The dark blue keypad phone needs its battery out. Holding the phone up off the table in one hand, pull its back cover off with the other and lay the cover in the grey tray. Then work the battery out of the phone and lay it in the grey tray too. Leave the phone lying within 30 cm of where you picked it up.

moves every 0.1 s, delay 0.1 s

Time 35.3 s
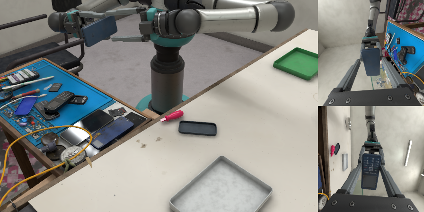C538 R462585457580484443486401508055e409616555 L464585457404515525514599493066e588576454

hold
L500500500
hold
hold
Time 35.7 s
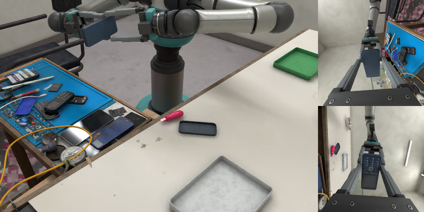C538 R462585457580484443486401508055e409616555 L463585457404515525514599493066e588577453

hold
L499500500501500500500
L499500500501500500460
L500501500501499500460
L500501500500499500460
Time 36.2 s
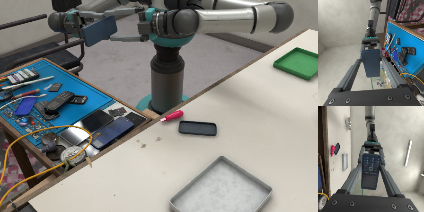C538 R462585457580484443486401508055e409616555 L463585457404515525514599494064e587577453

L500499500500500500460
L500499499500500500490
L502499498500500500490
L504499497500500500490
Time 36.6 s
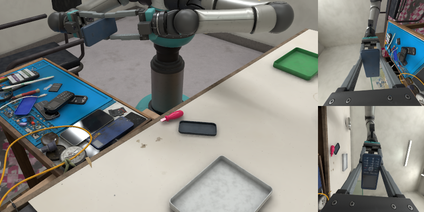C538 R462584457580484443486401508055e409616555 L463585457404515524514599494055e588577453

L506499496
L508499494
L509499494
L508499495
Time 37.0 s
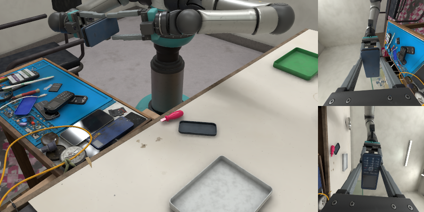C538 R462585457580484443486401508055e409616555 L465585456404515524514599494055e589579454

L508499494
L510498494
L512498492
L512498492
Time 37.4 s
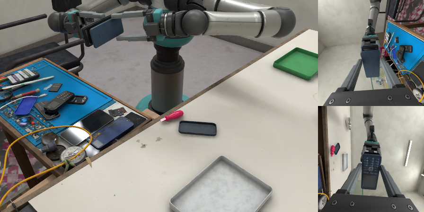C538 R462585457580484443486401508055e409616555 L469584453404515524514599494055e592582456

L508499495
hold
hold
hold
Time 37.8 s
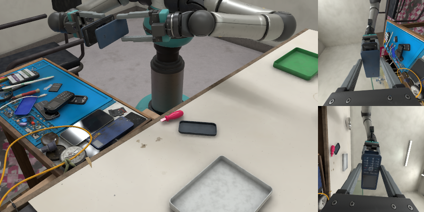C538 R462585457580484443486401508055e409616555 L473583451404515524514599494055e594586458

L504499490500500499500
L510500477499499497500
L516503466497498492500
L521507460494497487500
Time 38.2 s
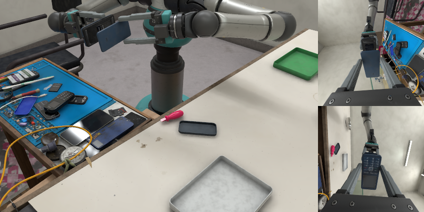C538 R462585457580484443486401508055e409616555 L476584445404518523517598493055e594586458

L524510457493497484500
L525511457493497483500
L526512457493496483500
L527513458492496483500
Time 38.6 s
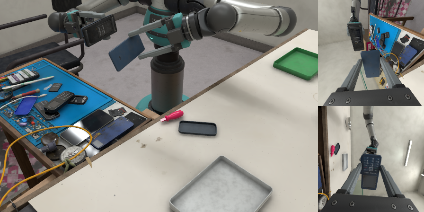C538 R462585457580484443486401508055e409616555 L486588427411541517539591485055e592581457

L527514458492496483500e490486493
L527514459493497483500e488484493
L527516459493497484500
L528515459492496484500
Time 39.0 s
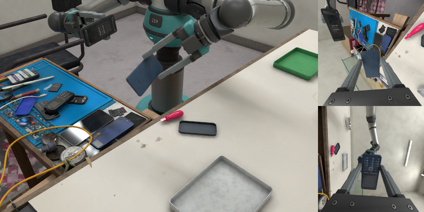C538 R462585457580484443486401508055e409616555 L498594409423563507561576478055e588574454

L528517460493496483500
L528518460493497483500
L528519461492497483500
L529520461492496483500
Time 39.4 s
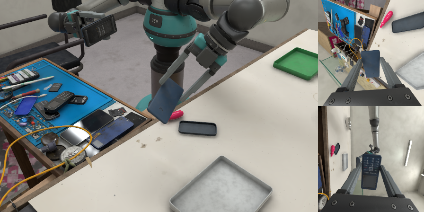C538 R462585457580484443486401508055e409616555 L510601391441580496578556474055e581567451

L528521462493496484500
L528522462493497484500
L528524463492497484500
L527526464492496483500
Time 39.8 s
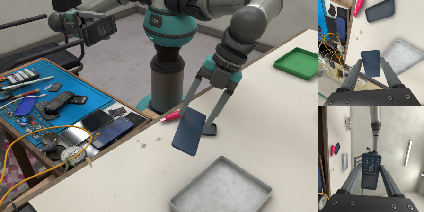C538 R462585457580484443486401508055e409616555 L522611374462591485591533473055e571563447

L526528466492496483500
L524531468492497484500
L521536473494497487500
L517539478495498490500
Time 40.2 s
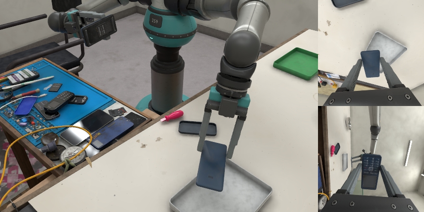C538 R462585457580484443486401508055e409616555 L533624360486595473597507476055e561565442

L510534486497499495500
L504524493
L501512498e496503499
L500504500500500500500
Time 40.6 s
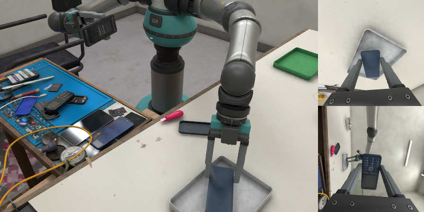C538 R462585457580484443486401508055e409616555 L537637355493595470597500477055e556573439

hold
hold
hold
L499501500
L498503500
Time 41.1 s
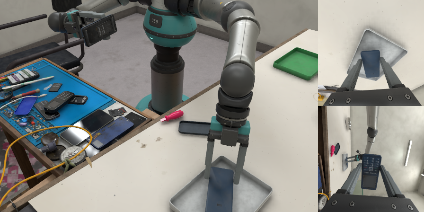C538 R462585457580484443486401508055e409616555 L537637355493595470597500477055e555572439

L498503499
L498503499499500500500
L499507500e496496499
L500512500500500500508e491497499
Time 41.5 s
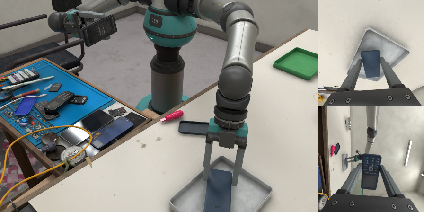C538 R462585457580484443486401508055e409616555 L536639355493595469597500477055e554573439

L499511500e492499499
L500508500e495500499
L500505500e496499501
Le496499500
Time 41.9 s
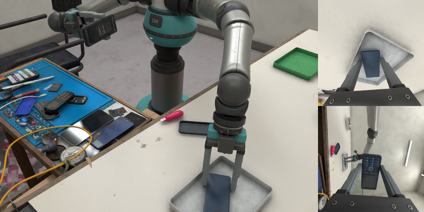C538 R462585457580484443486401508055e409616555 L536643355493595469597500477055e551572439

L501501500
hold
hold
L499500500500500500510
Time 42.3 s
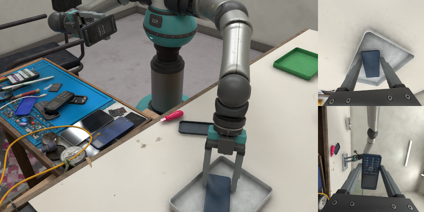C538 R462585457580484443486401508055e409616555 L536644355493595469597500477055e551572439

L500500500500500500506
L500500500
hold
hold
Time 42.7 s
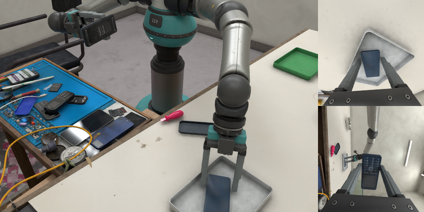C538 R462585457580484443486401508055e409616555 L536644355493595469597500477061e551572439

hold
L499488502
L497475505500500501500
L491465514502501506500e519477509
R500499500 L486461522504502511485
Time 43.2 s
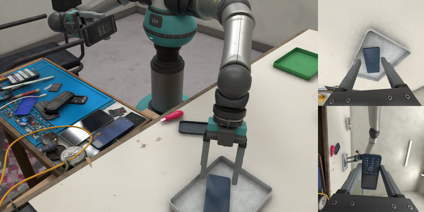C538 R462585457580484443486401508055e409616555 L536638356492595469597501477061e552568440

R500497500499500500500 L481460528505502515500
R500494501 L478462533506502517500
R500491501499499499500 L476466536507503518500
R500489501498499498500 L475468538507503518500
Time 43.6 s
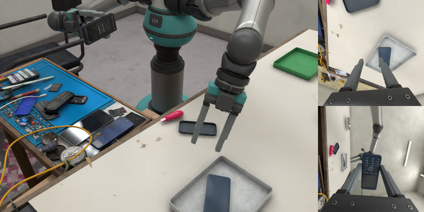C538 R462583457581483443486401509055e409616555 L527620369469592477594525475046e565558446

R500489500498500498500 L473470539506502517500
R500489500498500498500 L473472540506502517500e528500516
R500490500 L473474541507503518500e526504515
R500494500499499499500 L473475541507503518500e526511513
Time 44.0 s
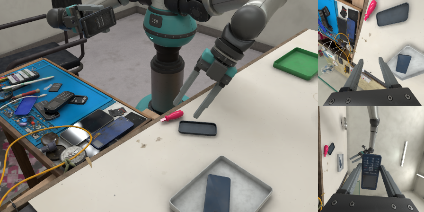C538 R462578457580479444483402512055e409616554 L515607386446583486583550475046e578557453

R500496500 L472475541506503517500
R500499500 L471476541506503517500
L471477542506502517500
L471478542506502518500
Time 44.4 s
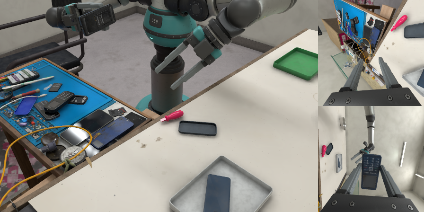C538 R462577457581478445482402512055e409616553 L503596404426567496566572478046e589563458

L471479541506503517500e513531503
L471480541506503517500e510519505
L471479542506503517500e509506508
L471480543506503518500
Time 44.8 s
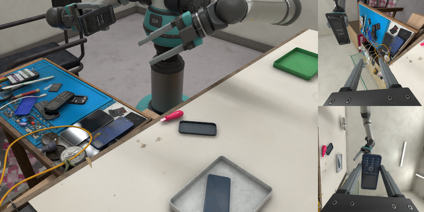C538 R462577457581478445482402512055e409615553 L490587422411546503545588483046e595574461

L470482542506503517500
L469483540505502517500
L472488534504502512500
L477493527502501506500
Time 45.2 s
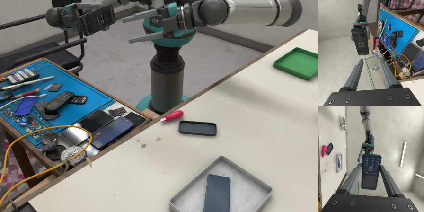C538 R462577457581479445482402512055e409616553 L479580438404525509524597489046e597576462

L480496523501501503500
L481497520501500502500e484537481
L481499516e479536481
L485499511500499501500e481525486
